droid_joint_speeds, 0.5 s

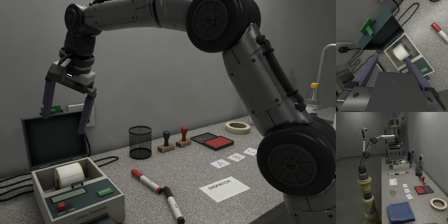R joints -17 25 3 66 3 64 62, 541 178 216, 34 16 -93, -65 -67 -36, 80. Camera -57 316 407, 77 -57 -28, -59 -81 2

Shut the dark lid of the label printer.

[-0.14, -0.10, 0.01, 0.06, -0.44, -0.23, -0.22, 0.00]
